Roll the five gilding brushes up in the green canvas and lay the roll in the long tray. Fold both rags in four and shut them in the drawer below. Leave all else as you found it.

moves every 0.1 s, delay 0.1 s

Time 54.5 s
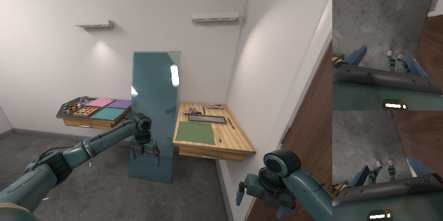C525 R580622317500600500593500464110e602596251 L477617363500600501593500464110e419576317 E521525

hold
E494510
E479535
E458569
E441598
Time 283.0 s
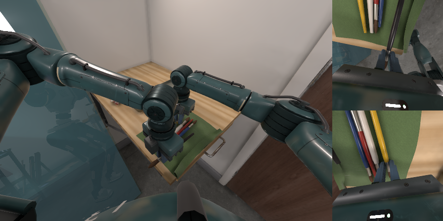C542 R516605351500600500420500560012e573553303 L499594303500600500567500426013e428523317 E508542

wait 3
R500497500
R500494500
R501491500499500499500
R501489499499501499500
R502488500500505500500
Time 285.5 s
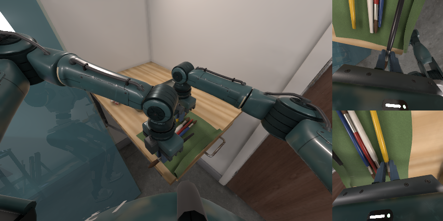C542 R517603353500600500431501573012e573552303 L499594303500600500567500426013e428523317 E508542

R504501496
R505499494
R505499495
R502497497
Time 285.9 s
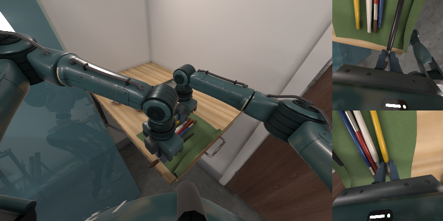C542 R519604351500600500431500573012e576553303 L499594303500600500567500426013e428523317 E508542

R499494499
R498492500
R499492499
R500492499
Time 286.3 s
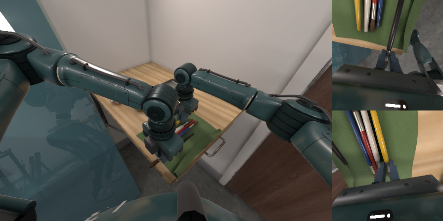C542 R519602351500600500431500573012e576552303 L499594303500600500567500426013e428523317 E508542

R501492498
R501493499
R500495499
hold
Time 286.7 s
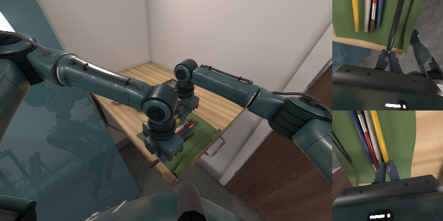C542 R519599350500600500431500573012e576551303 L499594303500600500567500426013e428523317 E508542

hold
hold
R501499502 L501500504
R502498503 L503501508501500499500
R503497505 L505501514501500498500e499500500
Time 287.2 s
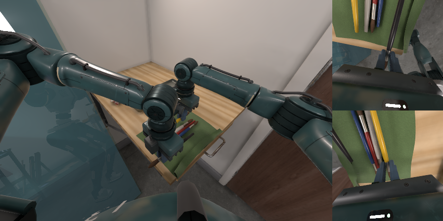C542 R519598351500600500431500573012e576550303 L500594304500600500567500426013e428524317 E508542

R504497507 L506501518502500498500e500499500
R504496508 L506500520502500498500
R503496507 L506501519502500498500
R503496507 L506501519502499497500
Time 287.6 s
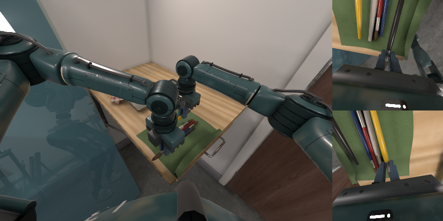C542 R521597353500600500431500573012e575549303 L502595311503600502567500426013e428524317 E508542

R504497507 L506501519503499498500
R504496508 L506501519502500498500
R504496508501500501500 L507502518502500498500
R504497508 L506506517
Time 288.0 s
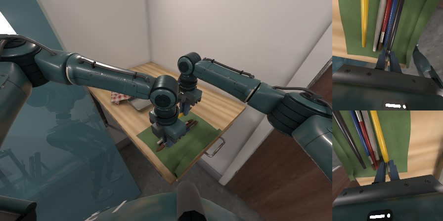C542 R522595356500600500431500573012e574548304 L504595319506600505568500426013e428526318 E508542

R505498507 L506509515
R503498506 L505510512
R502499504 L504507508
R501499502 L502504504
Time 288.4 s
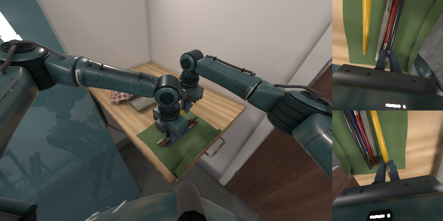C542 R523594359499600500431499573012e574547304 L507599325506600506568500427013e430528318 E508542

R501500501
hold
hold
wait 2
L500501500
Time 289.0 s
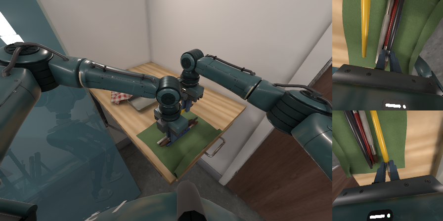C542 R524594360499600500431499573012e574547304 L507599325507600506568500427013e430528319 E508542

L500502500
L500503499499500501500
L500502499
L500502500e502497500
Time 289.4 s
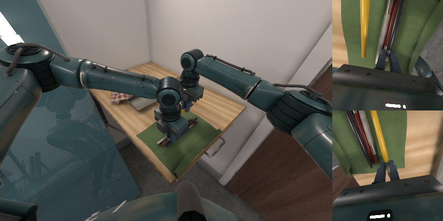C542 R524594360499600500431499573012e574547304 L507600325506600505568500426013e431529319 E508542

L500502500500499500500
L500502500
L500502500
L500502500
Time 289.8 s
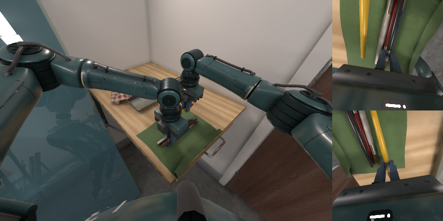C542 R524594360499600500431499573012e574547304 L507601325506600505568500427013e431528319 E508542

L500502500
L500502500499500501500
hold
L500500500500500500500
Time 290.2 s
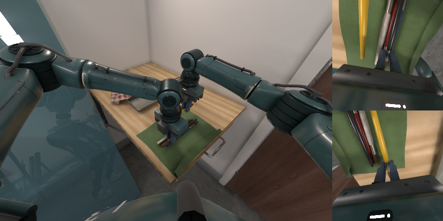C542 R524594360499600500431499573012e574547304 L507602325505600505568500427013e432529319 E508542

hold
hold
hold
hold
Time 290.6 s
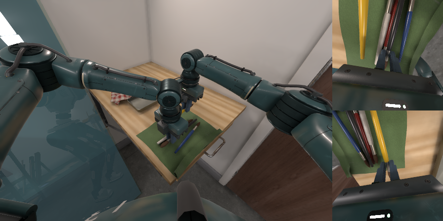C542 R524594360499600500431499573012e574547304 L507602325505600505568500427013e432529319 E508542

hold
L500500500500500500510
L500500500500500500506
hold
hold
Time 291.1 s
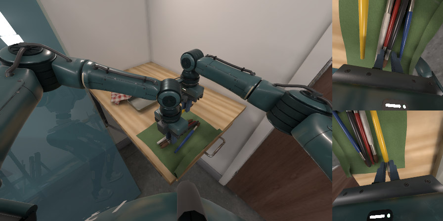C542 R524594360499600500431499573012e574547304 L507602325505600505568500427019e432529319 E508542

hold
hold
R499500498 L500495500
R499500496 L500490500
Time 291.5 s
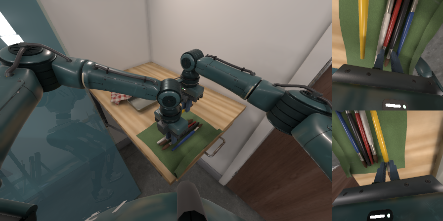C542 R524594360499600500431499573012e574547304 L507602325505600505568500427019e432528319 E508542

R499500493 L498485499500500501500
R498500491500501499500 L495483498499500501503
R498500490 L489486495498501502500
R498500490499501500500 L482491492498501502500
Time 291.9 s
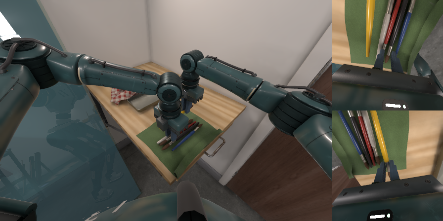C542 R523594356500600501432500573012e576548303 L506595325504600504568500427022e429525318 E508542

R500502490 L479494491498501503500
R500502490 L478495492498500503500
R501503490 L480496497498500502500
R501503491 L481497503498500501500
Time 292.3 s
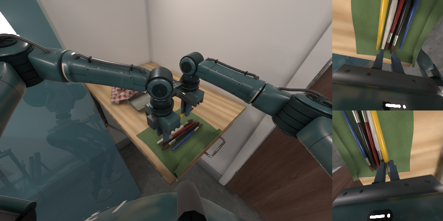C542 R523595352500600500432500574012e579549303 L497593321501600501568500426022e422524316 E508542

R501503491 L482498509
R501502490 L483499514e486497494
R501502490 L483500516e489499495
R501503490 L484500516e488501495
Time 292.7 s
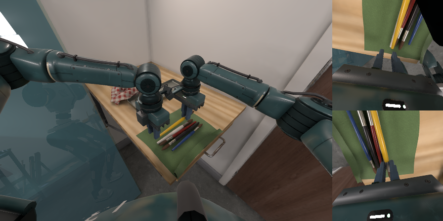C542 R523596348500600500432500574012e582551301 L490592325500600500568500426022e416524313 E508542

R501503492 L486501513
R500502494 L490501509
L495500505
hold
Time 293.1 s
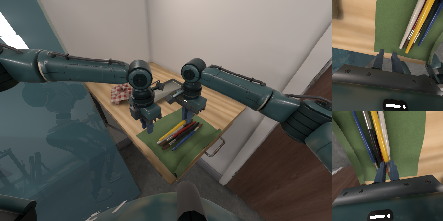C542 R523597345500600500432500574012e583552301 L484592330500600500568500426022e413525312 E508542

R501500500
hold
R501500501 L501500500500501501508
R503500504 L505499500
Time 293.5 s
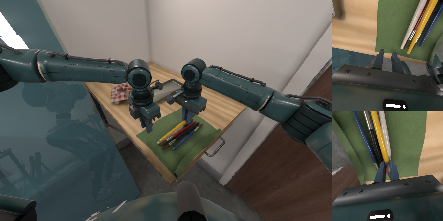C542 R524597345500600500432500574012e583552301 L484592330500600500567500426027e413525312 E508542

R507499507 L510498500500500500516
R512498511 L518497501
R516498514 L522496502500500500518
R517498516501500500500 L525496502500500500500
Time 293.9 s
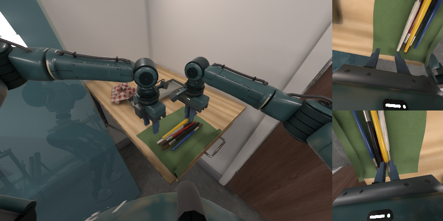C542 R528596349500600499432500574012e584551301 L491591331499600500567500426052e419524314 E508542

R517498516 L525496502500500500514
R517498516 L528499501
R517498517 L531503501500500500509e529499507
R517498517 L533506502e533501507
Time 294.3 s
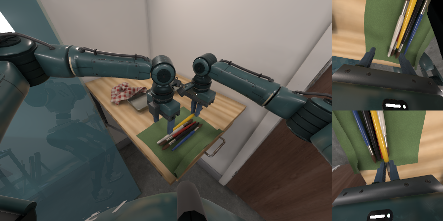C542 R536596356500600500432500574012e585550301 L503591331499600499567500426075e430524318 E508542

R517498516 L533507503501500499505e533504506
R517498516 L530511502e530507505
R516499515 L525515501e524507503
R513499512 L514516501500500500500e515509502
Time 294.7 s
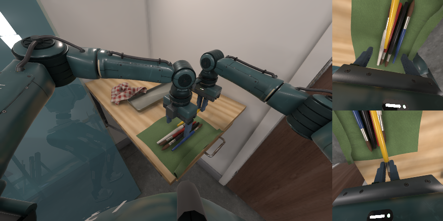C542 R543595363500600500432500574012e584548301 L515595332500600500567500426080e442526320 E508542

R510499509 L505515500e505508501
R505499505 L500510500
R501499502
L500501500
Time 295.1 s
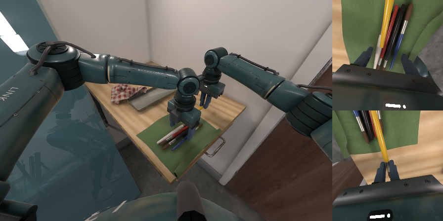C542 R545594366500600501432500574012e584547301 L516599332500600500567500426080e444528320 E508542

hold
hold
L500502500
L500504500
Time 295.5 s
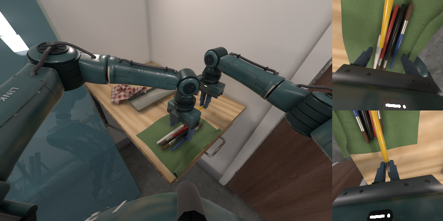C542 R545594366500600501432500574012e584547301 L516599332500600500567500426080e444529320 E508542

L499506500
L499506500
L500506500
L500506500
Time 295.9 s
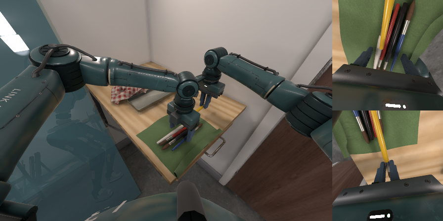C542 R545594366500600501432500574012e584547301 L516602332500600500567500426080e444530320 E508542

L500506500
L500506500
L500505500
hold
